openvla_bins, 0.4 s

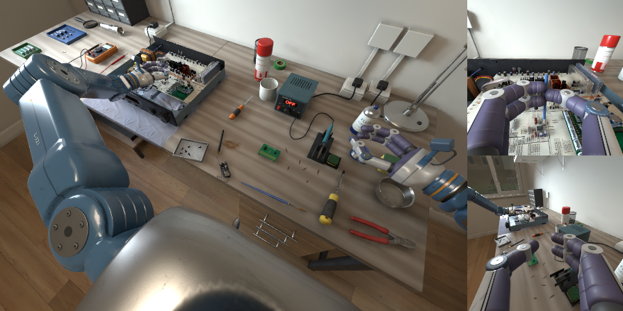R 299 -42 450, -56 -60 57, 82 -49 29, 19, tips 0 -18 145, 12 17 147, -12 18 147. L -289 -372 818, 60 -57 56, 79 52 -32, 0, tips 0 9 130, 12 -7 131, -12 -7 131. Camera 607, -1 -52 -86

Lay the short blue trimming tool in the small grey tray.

128 128 128 128 128 128 38 128 128 128 128 128 128 128 128 128 128 128 129 127 122 116 0 128 128 128 128 128 128 128 128 128
